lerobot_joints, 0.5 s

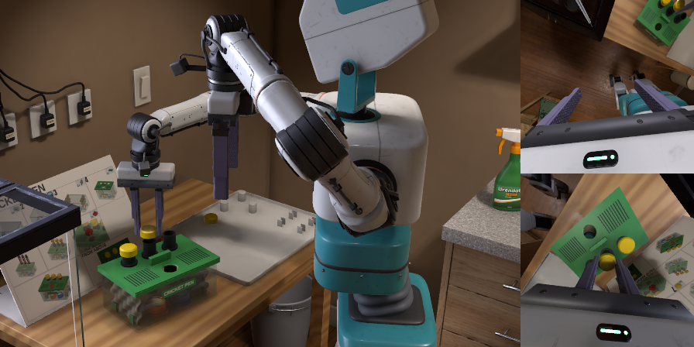R joints 88 28 -91 79 -91 88 -42, 537 -148 187, 0 0 -100, 100 5 0, 40. L joints 156 48 -110 109 140 -106 60, 300 220 500, 0 0 -100, 0 -100 0, 128. Torso joints 402. Base. Camera 135 1491 1063, 8 -91 -40, -100 -9 2
{"right_j1.pos": 88.3, "right_j2.pos": 28.0, "right_j3.pos": -91.1, "right_j4.pos": 79.1, "right_j5.pos": -91.2, "right_j6.pos": 87.9, "right_j7.pos": -41.9, "right_grip.pos": 31, "left_j1.pos": 155.5, "left_j2.pos": 48.4, "left_j3.pos": -110.1, "left_j4.pos": 109.3, "left_j5.pos": 139.7, "left_j6.pos": -105.5, "left_j7.pos": 60.1, "left_grip.pos": 100, "t1.pos": 401.6, "forward.pos": 0.0, "left.pos": 0.0, "turn_left.pos": 0.0}

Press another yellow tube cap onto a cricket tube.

{"right_j1.pos": 86.3, "right_j2.pos": 27.9, "right_j3.pos": -91.9, "right_j4.pos": 78.8, "right_j5.pos": -92.6, "right_j6.pos": 85.8, "right_j7.pos": -42.1, "right_grip.pos": 24, "left_j1.pos": 155.5, "left_j2.pos": 48.4, "left_j3.pos": -110.1, "left_j4.pos": 109.3, "left_j5.pos": 139.7, "left_j6.pos": -105.5, "left_j7.pos": 60.2, "left_grip.pos": 100, "t1.pos": 401.6, "forward.pos": 0.0, "left.pos": 0.0, "turn_left.pos": 0.0}
